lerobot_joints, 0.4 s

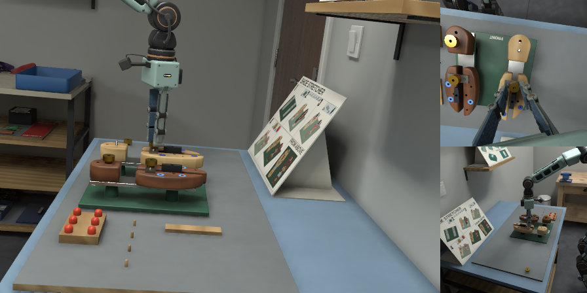R joints -60 56 -39 78 37 59 172, 506 359 930, 1 0 -100, -39 92 0, 32. Torso joints 413. Base. Camera 546 -853 1229, 9 96 -25, 99 -7 10
{"j1.pos": -59.9, "j2.pos": 56.0, "j3.pos": -38.6, "j4.pos": 77.9, "j5.pos": 37.1, "j6.pos": 58.6, "j7.pos": 171.5, "grip.pos": 23, "t1.pos": 413.1, "forward.pos": 0.0, "left.pos": 0.0, "turn_left.pos": 0.0}

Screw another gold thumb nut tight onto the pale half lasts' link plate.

{"j1.pos": -59.2, "j2.pos": 55.8, "j3.pos": -37.3, "j4.pos": 77.4, "j5.pos": 35.4, "j6.pos": 58.7, "j7.pos": 166.1, "grip.pos": 23, "t1.pos": 413.1, "forward.pos": 0.0, "left.pos": 0.1, "turn_left.pos": 0.0}
